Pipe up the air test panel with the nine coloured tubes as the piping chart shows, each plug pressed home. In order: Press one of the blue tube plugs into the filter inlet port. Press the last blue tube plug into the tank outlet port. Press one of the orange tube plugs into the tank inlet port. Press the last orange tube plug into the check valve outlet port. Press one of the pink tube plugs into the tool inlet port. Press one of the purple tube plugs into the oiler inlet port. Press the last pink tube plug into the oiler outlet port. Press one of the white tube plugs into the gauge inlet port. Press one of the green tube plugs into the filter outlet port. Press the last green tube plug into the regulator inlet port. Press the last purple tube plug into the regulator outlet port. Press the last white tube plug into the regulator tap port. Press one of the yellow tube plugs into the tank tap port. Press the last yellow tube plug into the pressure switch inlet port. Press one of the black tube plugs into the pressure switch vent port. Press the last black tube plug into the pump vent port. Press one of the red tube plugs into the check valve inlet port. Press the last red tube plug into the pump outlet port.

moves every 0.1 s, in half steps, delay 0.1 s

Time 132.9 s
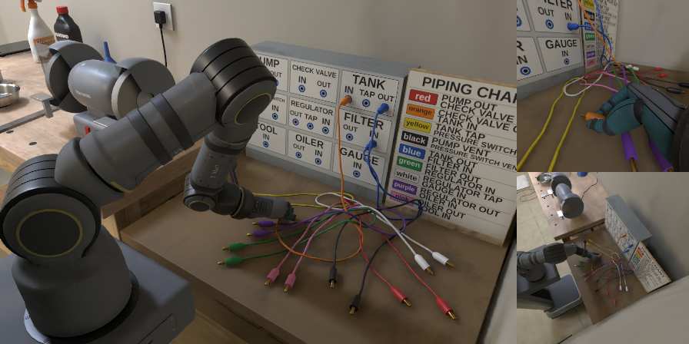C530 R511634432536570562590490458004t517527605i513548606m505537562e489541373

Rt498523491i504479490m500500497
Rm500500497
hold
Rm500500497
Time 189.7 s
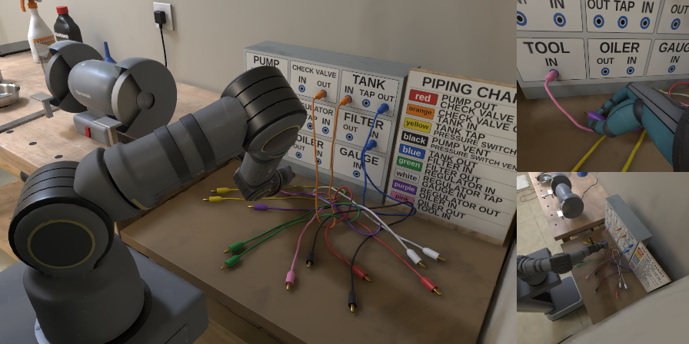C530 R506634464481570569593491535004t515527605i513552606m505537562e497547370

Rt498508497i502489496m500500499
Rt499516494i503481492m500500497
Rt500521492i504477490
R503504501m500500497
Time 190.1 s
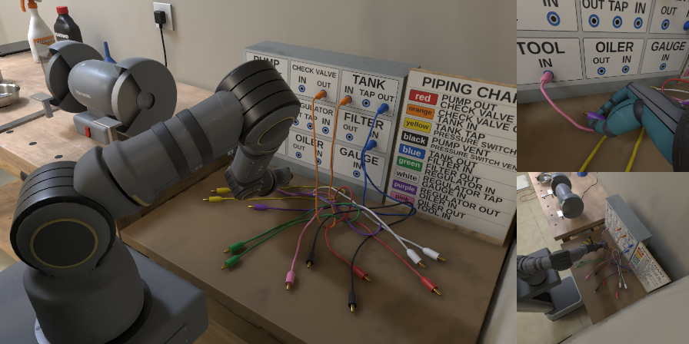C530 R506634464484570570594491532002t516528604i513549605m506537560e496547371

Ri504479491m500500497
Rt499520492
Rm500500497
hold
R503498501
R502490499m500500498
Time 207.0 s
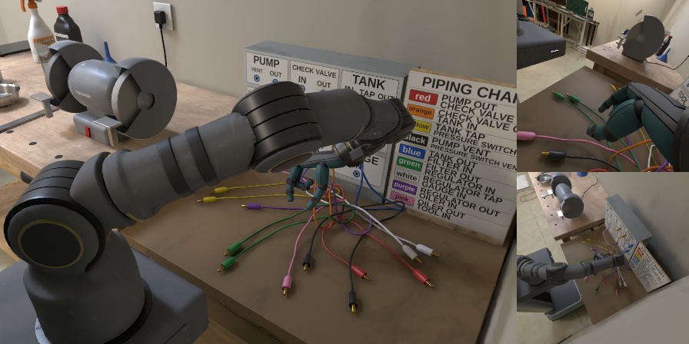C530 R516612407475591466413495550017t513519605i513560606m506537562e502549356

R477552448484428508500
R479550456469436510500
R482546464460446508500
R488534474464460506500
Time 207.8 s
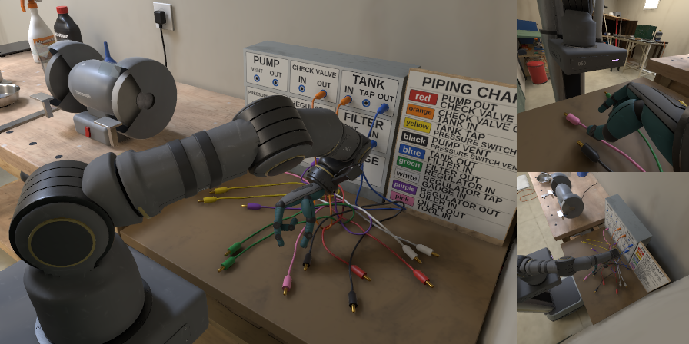C530 R512623395494576436400494502017t513519605i513560606m506537562e501557369

hold
R499504491500508500500
R498510478500518500500
R498520459500526500500e515496448
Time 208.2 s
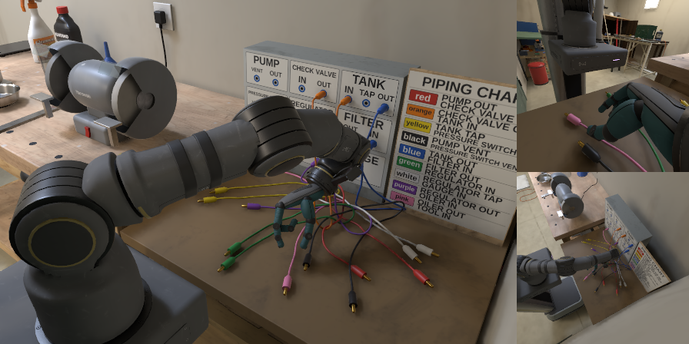C530 R512624394492576436400494505017t513519605i513560606m506537562e501557368

R496530446500530500500
R492538443500524500500
R491540452
R491536463
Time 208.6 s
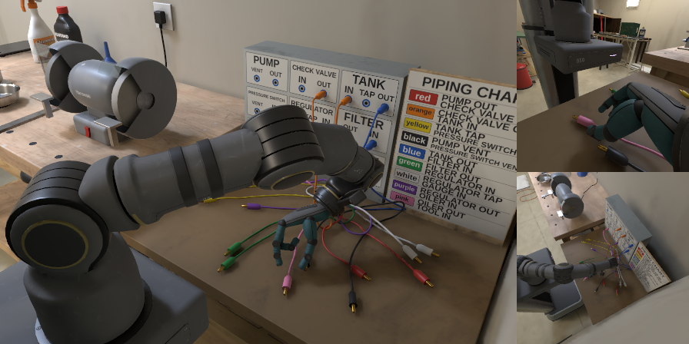C530 R510630385483576438402494519017t513519605i513560606m506537562e504557359

R494530475
R496522486
R497516492
hold
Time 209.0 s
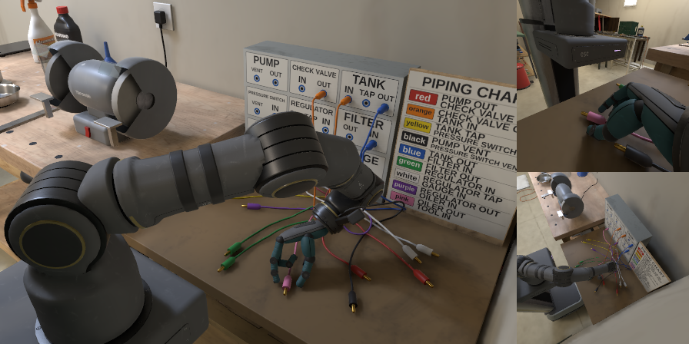C530 R510634382483576438402494520017t514519605i513560606m506537562e504558357

Rt498500500
R501506497
Rt496499500
Rt495499500
Rt496501500i500495499
Rt497503500i500493499
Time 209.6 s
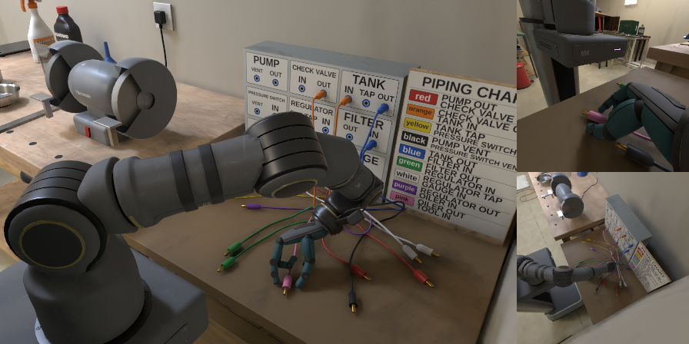C530 R510634382483576437402494520016t516520604i513559606m506537562e504558357

hold
Rt497503500i500496500
Rt496503500i500496500
Rt496504500
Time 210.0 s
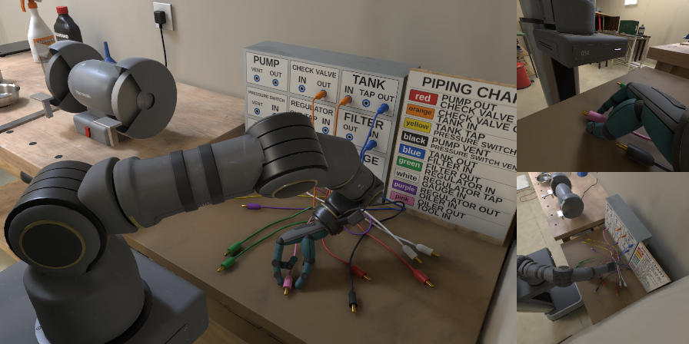C530 R510634381483576437402494520011t516522604i513553605m506537562e504558357

Ri500496500
Rt496505500i500496500
Rt496505500i500495500
Rt497505500i501495500
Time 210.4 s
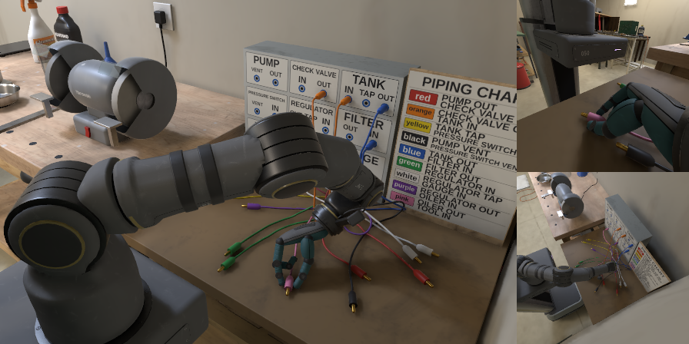C530 R510634381483576438402494520006t516525605i513550606m506537562e504558357

hold
Rt497508497i501492497
Rt498515494i503485493m500500497
Rt499521491i504480490
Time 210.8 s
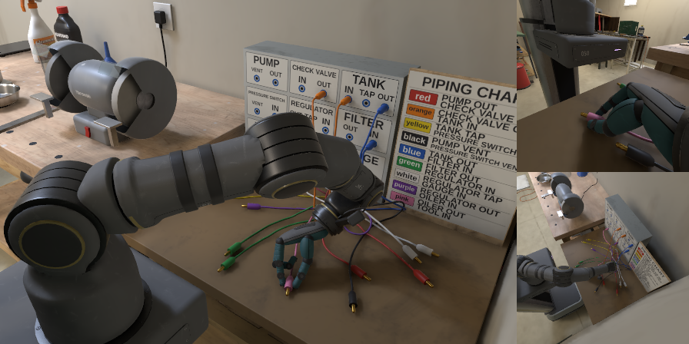C530 R510634381483576438402494520004t516526605i513548606m506537562e504558357

Rt499520492
Rm500500497
hold
hold
Rm500500497
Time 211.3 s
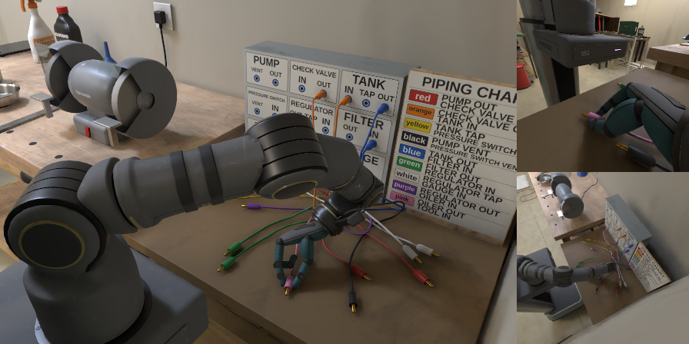C530 R510634381483576438402494520003t516527604i513547605m506537556e504558357

hold
R500502500
R500498500m500500498
R501490502502502499500
R502472506
R502454515504504500500t498514496i502487495m500501498
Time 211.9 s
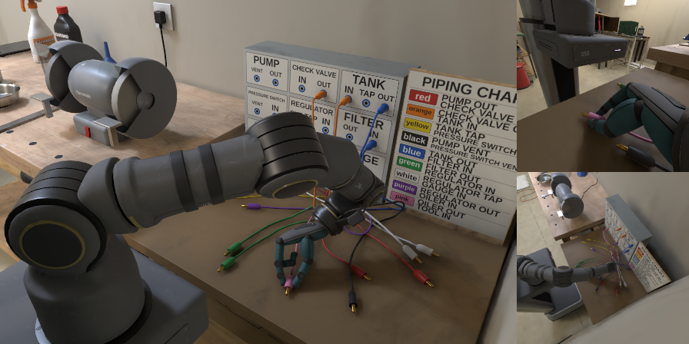C530 R510633381482577438402494520003t516527604i513547605m506537554e504557356

R503442524508512497500t498509498i501492498
R504438533514524496500
R506438539515542493500i502491497
R504444544516556492500t501509497
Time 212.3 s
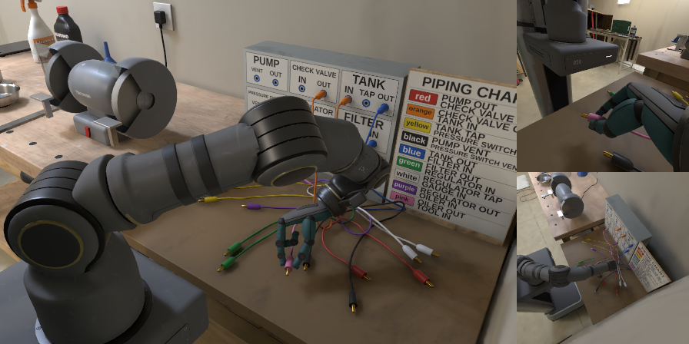C530 R510623387477581446405495531004t514527605i513549606m506538552e503551354

R505450549514568491500t501511496i502488495
R503454550512576493500t502513496i502487495
R502456551511580491500t502515495i502485494
R499460550511582491500t502517494i503484493e475450438
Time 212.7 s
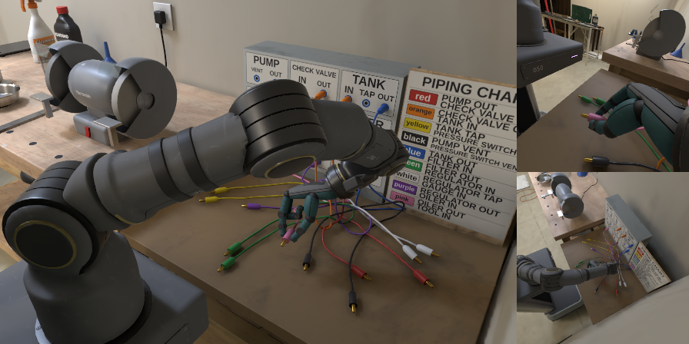C530 R510615396463586464426496567004t515527604i514548605m506538552e501543346

R499466550508582490500t502519493i503482492
R498472549507582489500t502520492i504481491
R498476549504582488500
R495478548502582489500
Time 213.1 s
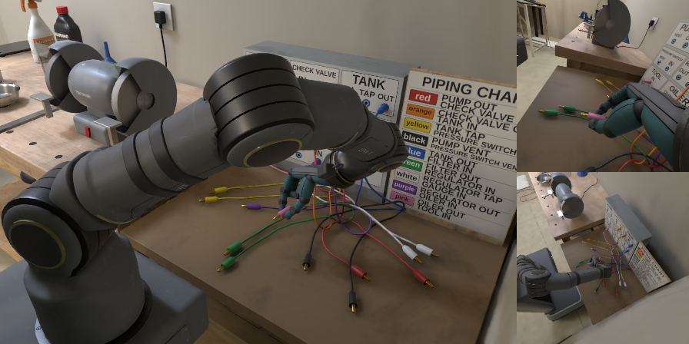C530 R509610405458590487464496593003t515527604i513548605m506538552e495533337

R495478548501582490500
R495480548500582493500
R493482549498582494500
R492484548500582496500
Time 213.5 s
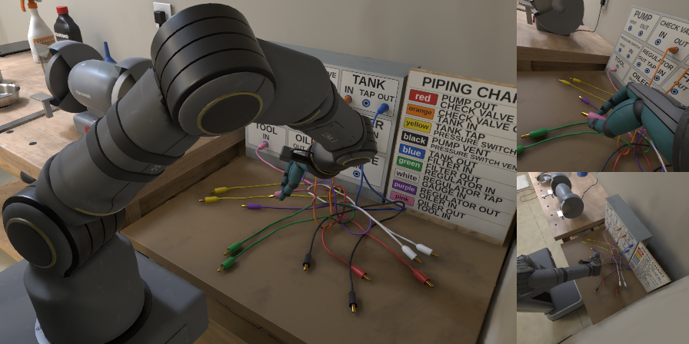C530 R509606414461592507511497599003t516528604i513548605m506538552e485523334

R491486546498582497500
R490486544499582498500
R488488545500582500500
R488490545502582503500
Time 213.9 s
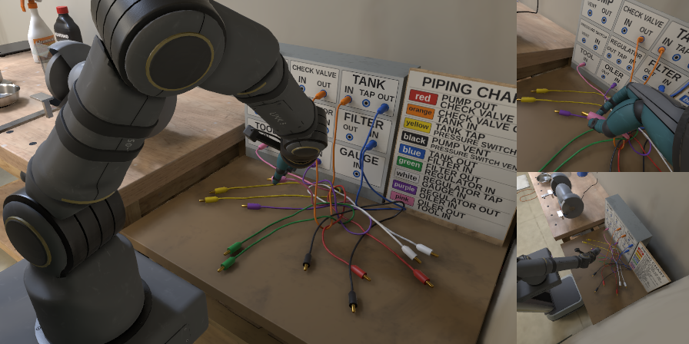C530 R507604422469592524556497583003t517528604i513548605m506538552e474515336

R491494546503582505500
R492498548503582505500
R495506553506582506500
R497512559509580504500e513508562
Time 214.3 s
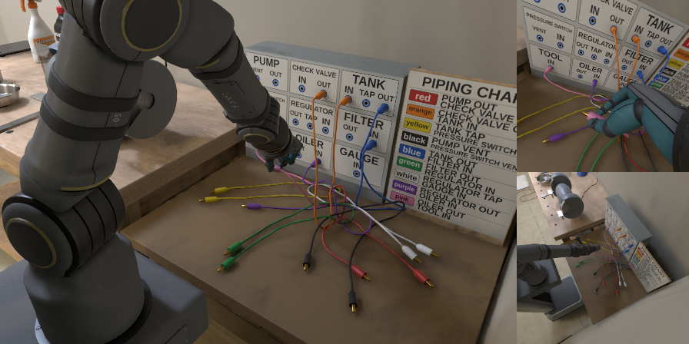C530 R506603431481591538588499547003t517528604i513548605m506538552e467510346

R503524564511580502500e557532561
R505536568511580502500
R508546573513580501500
R509552577514580500500
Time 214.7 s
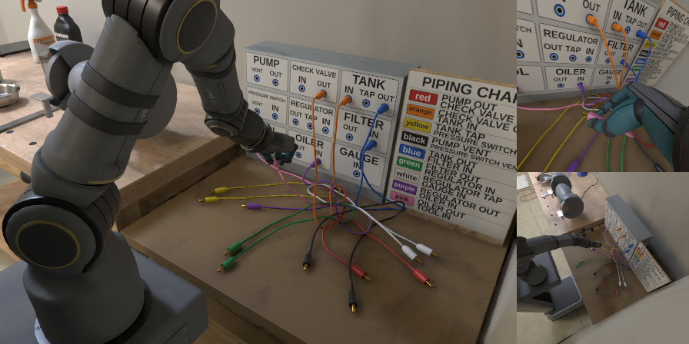C530 R507608442500587549600499502003t517528604i513548605m506538552e478517357

R508556580515580498500
R509556582515578498500
R511552578513570494500
R518544574512560493500
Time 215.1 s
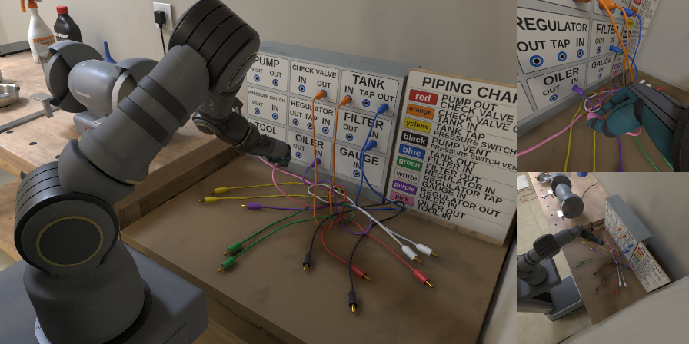C530 R509616456524583551590500457003t517528604i513548605m506538552e484534378

R523532563508542495500
R524522553507526496500
R522510538503512498500
R519504526
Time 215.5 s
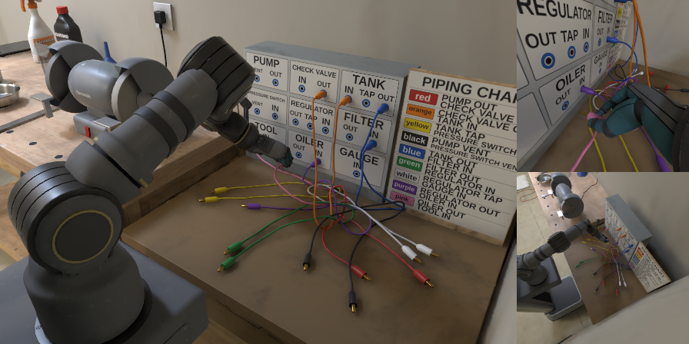C530 R513621465536580548580500440003t517528604i513548605m506538552e482545390

Rt499515495i503483493
Rt498509497i502489496
Rt498507498i501491497
hold
